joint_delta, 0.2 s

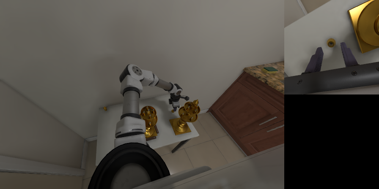R joints 5 100 125 90 73 45 18, 626 -401 64, -5 -19 -98, -97 23 1, 42. Torso joints 678. Base. Head -14 48. Camera 247 -20 748, 65 -16 -74, -25 -97 0

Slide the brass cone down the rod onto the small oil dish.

R512488511488510494490500 B500500500
